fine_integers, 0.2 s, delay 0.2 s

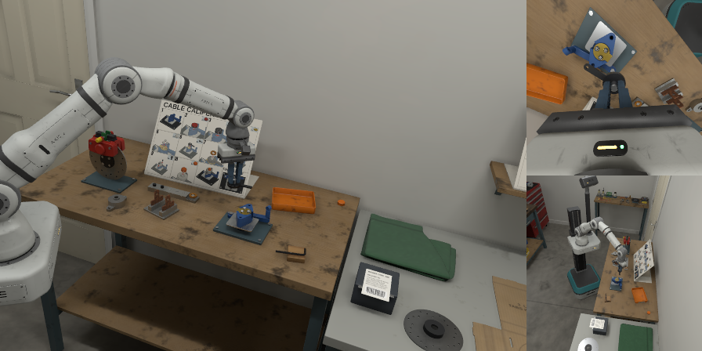R 700 164 170, 0 0 -100, -99 -14 0, 13. Base. Camera 379 -1023 852, 29 83 -47, 95 -28 10
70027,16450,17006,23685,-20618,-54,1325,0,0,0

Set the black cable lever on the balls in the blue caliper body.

73173,12352,12559,23110,-21257,-58,36,0,1,0
